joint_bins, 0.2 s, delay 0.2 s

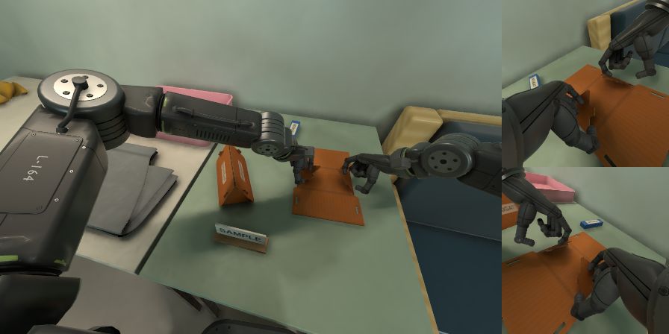R joints 107 68 -115 113 97 -39 31, 494 -204 33, -18 37 -91, 95 31 -6, 29, tips 13 11 91, 13 69 93, 5 37 62, -8 34 55, -18 33 50. L joints 102 19 -110 100 75 -37 75, 500 -94 32, -22 -35 -91, -90 42 6, 29, tips 13 -11 91, 13 -68 94, 5 -37 63, -8 -34 56, -18 -33 50. Torso joints 543. Base. Camera 134 9 434, 68 9 -72, 13 -99 0

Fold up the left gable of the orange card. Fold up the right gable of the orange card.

124 127 127 127 124 132 130 92 128 128 128 129 128 127 128 128 128 128 128 128 128 128 128 124 126 127 126 123 129 130 92 128 128 128 128 128 128 128 128 128 128 128 128 128 128 128 128 128 128 128
